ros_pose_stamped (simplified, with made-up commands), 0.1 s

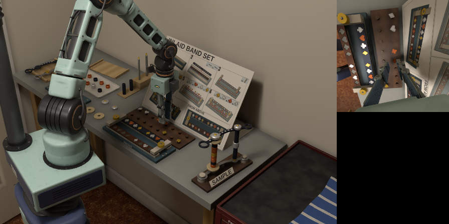R 465 139 58, -1 -1 -100, 92 39 -1, 26. Base. Camera -340 -1125 1093, 45 69 -56, 84 -54 0
pose: {position: {x: 0.4648, y: 0.1386, z: 0.0582}, orientation: {x: -0.552, y: -0.834, z: 0.004, w: 0.001}}
gripper: {position: 0.0260}
base: {forward: 0.0000, left: 0.0000, turn_left: 0.000}

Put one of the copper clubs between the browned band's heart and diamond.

pose: {position: {x: 0.4719, y: 0.1423, z: 0.0502}, orientation: {x: -0.555, y: -0.832, z: -0.001, w: -0.001}}
base: {forward: 0.0000, left: 0.0001, turn_left: 0.000}
